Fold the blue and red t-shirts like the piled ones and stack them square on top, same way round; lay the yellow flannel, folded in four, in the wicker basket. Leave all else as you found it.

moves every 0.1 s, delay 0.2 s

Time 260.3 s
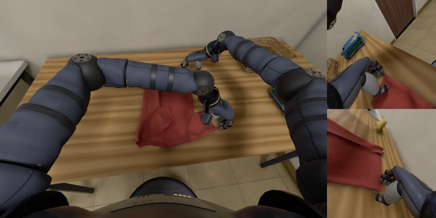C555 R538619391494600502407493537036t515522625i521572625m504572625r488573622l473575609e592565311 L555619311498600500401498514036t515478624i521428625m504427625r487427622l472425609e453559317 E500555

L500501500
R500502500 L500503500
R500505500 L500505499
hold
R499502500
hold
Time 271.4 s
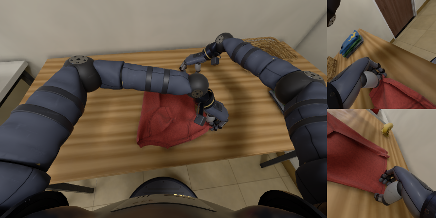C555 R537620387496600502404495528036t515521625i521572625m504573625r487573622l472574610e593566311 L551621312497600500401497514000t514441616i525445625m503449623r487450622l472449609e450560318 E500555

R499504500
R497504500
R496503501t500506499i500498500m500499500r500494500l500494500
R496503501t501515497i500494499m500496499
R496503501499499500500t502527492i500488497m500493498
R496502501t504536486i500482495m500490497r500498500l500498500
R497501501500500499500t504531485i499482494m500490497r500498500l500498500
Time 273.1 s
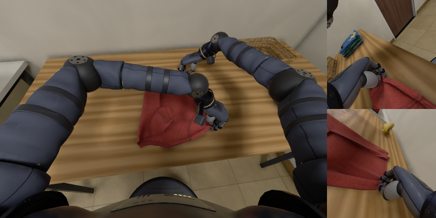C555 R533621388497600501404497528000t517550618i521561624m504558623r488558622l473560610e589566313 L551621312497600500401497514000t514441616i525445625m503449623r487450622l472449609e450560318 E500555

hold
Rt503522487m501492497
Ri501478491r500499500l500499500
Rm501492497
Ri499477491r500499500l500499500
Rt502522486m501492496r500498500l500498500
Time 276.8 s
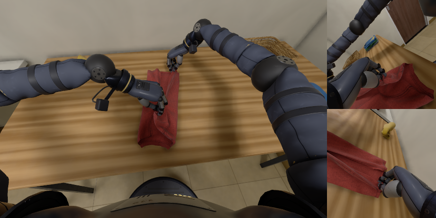C555 R518613390506600498404506527000t519552619i524560626m505554624r488551622l473552610e575560317 L497600315521598500402521501000t514441616i525445625m503449623r487450622l472449609e389559293 E500555

R500500500
hold
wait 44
R499501500 L496504500500500499500
R498502500500499499500 L493509500500499498500
R496504500 L489513500500499497500
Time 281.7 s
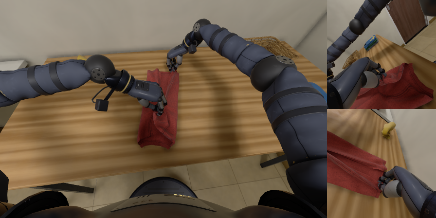C555 R517613390506600498404506527000t519552619i524560626m505554624r488551622l473552610e574560317 L497600315520598500402520500000t514441616i525445625m503449623r487450622l472449609e389559293 E500555

R496504500500500498500 L486517500500499496500
R496505500500500498500 L485518500500499496500e488508483
R495505500 L486518500501499497500
R495505500500500499500 L486518500501499497500
R497505500499500498500 L486519500500499497500
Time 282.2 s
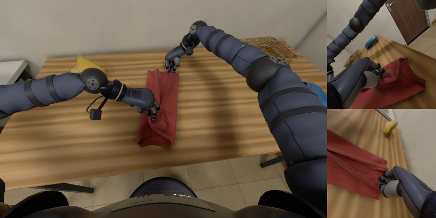C555 R515616390508600498404508526000t519552619i524560626m505554624r488551622l473552610e572561318 L491608315526596500404526499000t514441616i525445625m503449623r487450622l472449609e383564286 E500555

R497504500 L489514500500499497500
R497503500500499499500 L492510500500499498500
hold
L499501500
Rm500490495
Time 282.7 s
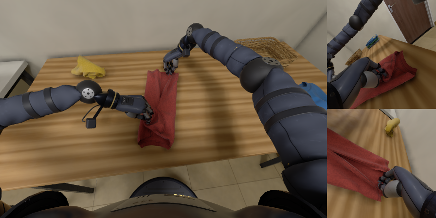C555 R514618390510599497404511526000t519553619i524560626m505554624r488551622l473552610e568561318 L485616315531595501405531497000t514441616i525445625m503449623r487450622l472449609e379568279 E500555

hold
Rt502524484 Lt505484489
Rt500516491i496479492m500493497r500501500l500501500 Lt504492495i495516493m501504498r500499500l500498500
Rt498497500i497490496m500500499r500506500l500505500 Lt502510504i496506498m501498501r500494500l499494500
Rt497483505i497498499m500505501r500508500l498510500 Lt501524508i498497500m500492502r501493499l501491500
Rt497481505i498499499m501506501r500508500l499508500 Lt502527509i498495500m501490503r501492499
R500499500t497481505i499499499m500505501l500505500 Lt502532509i497495500m501489503r500494500l500494500
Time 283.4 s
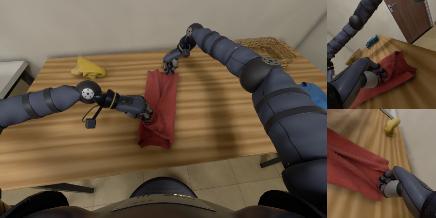C555 R514618390510599498404511526000t518552620i523561627m504554625r488552622l473554610e568561318 L485616315531595501405531497000t514441616i524445625m503449623r487449622l472447609e379568278 E500555

Rt499492502m500502500 Lt502537510i496497500m501488504l500497500
Rt500499500i500501500 Lt500531506i496501499m502490503
Rt500499499i500504500m500503500r500503500l500504500 Lt499506500i499498499m501496500r500496500l500496500
Rm500503500 Lt499494499i501498500m500500499
L500499500
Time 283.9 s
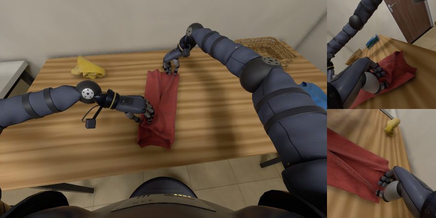C555 R514618390510599498404511526013t515531625i521559625m504560625r488560622l472562610e568561318 L485616315531595501405531497024t516476626i520439626m504437626r487440622l472438609e379568278 E500555

Rr500501500 Lt500494499
R499499499t500497500i500503500m500503500r500503500l500503500 Lt500500499i500498500m500498500r500497500l500497500
R496499499501501502500r500503500 L498499500500500501500
R493498500501502505500t500496500i500504500m500504500r500504500l500504500 L496498500500500503500t500504500i500496500m500496500r500496500l500496500
R490497500501503507500t500497500i500503500m500503500r500503500 L493496500500500506500r500497500
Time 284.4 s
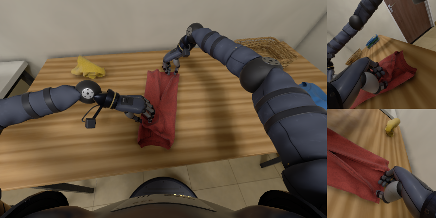C555 R514618390510599497404511526019t515530624i521563625m504564625r488564622l472566610e568561318 L485616315531595501405531497020t515470624i521436625m504436625r488436621l472434609e379568278 E500555

R489494499502503507500t500496500i500504500m500504500r500504500l500503500 L490494501499500508500t500504500i500496500m500496500r500496500l500496500
R493490498502505505500l500503500 L487489504499498509500i500497500
R498485497501508502500t500496500i500504500m500503500r500504500l500504500e516488500 L486485507499494508500t500504500i500496500m500497500r500497500l501497500
R501478495500510500500m500502500e519482498 L485479513500489508500m500498500r500498500l501498500
R502473494500512500500m500502500r500503500 L484475518499484508500i500498500m500498500r500498500l500498500
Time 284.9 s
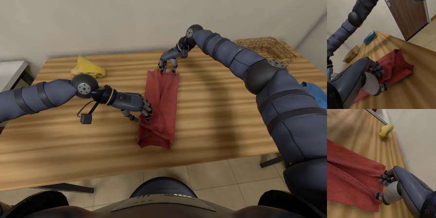C555 R509615389500600500405500531030t515525624i521569625m504569625r487569622l472571610e572562317 L480613316520598500402520496030t515475624i521431625m504431625r487430622l472428609e378564279 E500555

R503475493500513501500i500501500r500501500 L485476522499482506500
R504479493500514501500 L487482523499483505500t500501500e498485500
R505485493500514500500 L488487524499484504500
R506489492499513500500 L488490523499485503500
R508491492499513500500 L489492524499485502500
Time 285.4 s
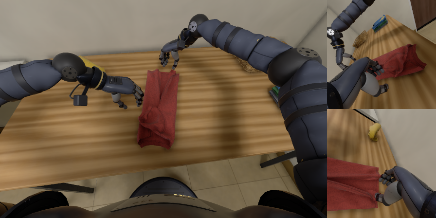C555 R510603386500600500414499552035t515522624i521572625m504572625r487573622l472574610e583553316 L471602326508600502405508469035t515478624i521428625m504428626r487428622l472426609e377556278 E500555

R511491492500513500500 L489493524500485502500
R513493491500513500500e517485492 L490494525500485502500
R515493490500514500500e517483491 L491494527500485501500
R517493490500514500500 L491495528499484501500
R519494490500514500500 L490495529499484501500
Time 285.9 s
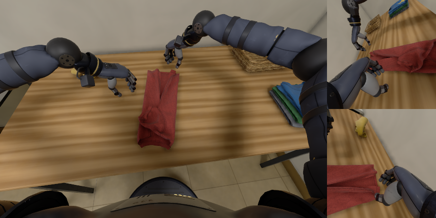C555 R515598382500600500430500571035t515522624i521572625m504572625r487573622l472574610e592545312 L465597339503600502418503444036t515479624i521428625m504428626r487427622l472426609e378553280 E500555

R521495489499514500500 L491495530500484501500
R523495489499515500500 L492496531500484501500e510494513
R524496488500515500500 L493496532500483501500e510493513
R525496488500515499500 L494497533500483501500
R528498487499515499500 L495498534500483501500
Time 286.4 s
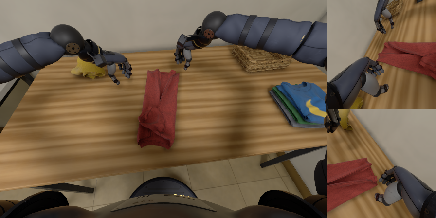C555 R526595376500600500451500587035t515522624i521572625m504572625r487573622l472574610e602539307 L460595355501600501438501422036t515479624i521428625m504428626r487427622l472426609e382551285 E500555

R528498488499515500500 L495499534500483500500
R523500490500512500500 L496499528500486500500
R516499493500509500500 L498499519500490500500
R507499496e504496496 L499500509
L499500503
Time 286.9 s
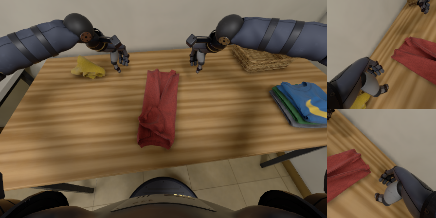C555 R539594370500600500476500597035t515522624i521572625m504572625r487573622l472574610e611537299 L457594372501600500464500407036t515479624i521428625m504428626r487427622l472426609e389549294 E500555

hold
R500500500
hold
hold
R493503508499501501500 L510503507499499500500
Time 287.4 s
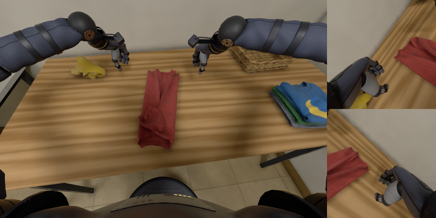C555 R541594369500600500480500598035t515522624i521572625m504572625r487573622l472574610e612536298 L457594375501600500468500405036t515479624i521428625m504428626r487427622l472426609e391549295 E500555

R485506517498502501500 L521506515498497499500
R479511526497503502500 L531511523497496498500
R476513531497504503500 L535513527497496498500e537503526
R475515530497504503500 L536513526497497498500e540503526
R477514527498503503500 L533513523497497498500e538505521
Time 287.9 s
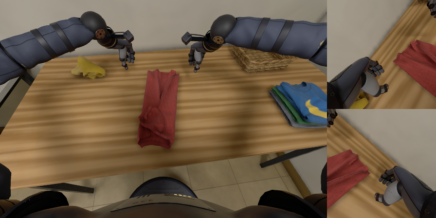C555 R536596376498600497482502598035t515522624i521572625m504572625r487573622l472574610e605538304 L464597380502600497471498404036t515479624i521428625m504428626r487427622l472426609e399550302 E500555

R480515522498503502500 L528515519498497498500e533506516
R484515518499502502500 L523515516499497499500
R487515514500501502500e482508508 L517515512499498499500
R490516509500501501500 L512516508
R493517506 L508517505
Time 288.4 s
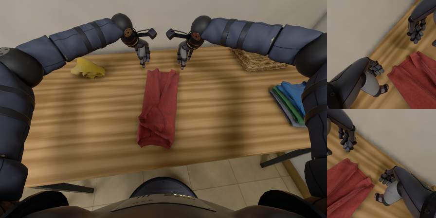C555 R524604389493599492488507599035t515522624i521572625m504572625r487573622l472574610e589544313 L481604392506599492477493403036t515479624i521428625m504428626r487427622l472426609e418552312 E500555

R494519504 L506518503
R496519503 L505519502
R497519501 L504519501
R498514501 L502515501
R499510500 L501510500
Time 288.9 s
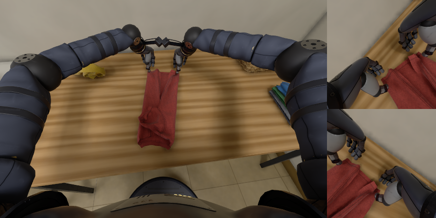C555 R520614392492599492489507599035t515522624i521572625m504572625r487573622l472574610e583549315 L486614395506599491477493403036t515479624i521428625m504428626r487427622l472426609e424558314 E500555

R500505500 L500505500
hold
hold
hold
hold
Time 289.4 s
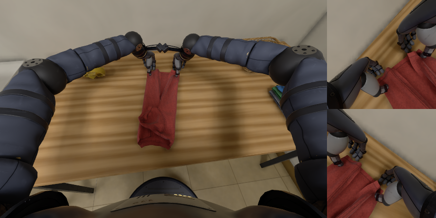C555 R520619393492599492489507599035t515522624i521572625m504572625r487573622l472574610e582552316 L486619395506599491477493403036t515479624i521428625m504428626r487427622l472426609e425560314 E500555

R500502500 L500502500
R500505500 L500505500
L500507499
hold
R500501500 L500502499
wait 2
